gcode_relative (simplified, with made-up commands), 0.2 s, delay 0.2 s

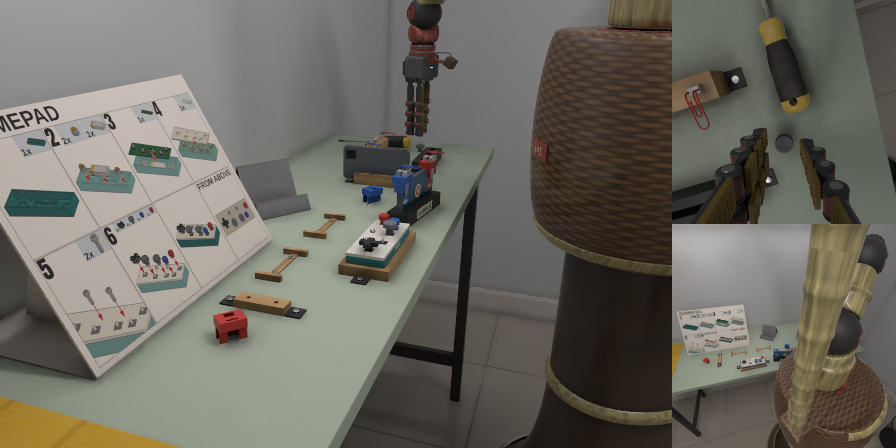R 278 -617 66, 0 0 -100, -63 -78 0, 32. Base. Camera 587 939 382, -6 -94 -35, -100 6 0

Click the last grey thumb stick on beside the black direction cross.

G4 P0
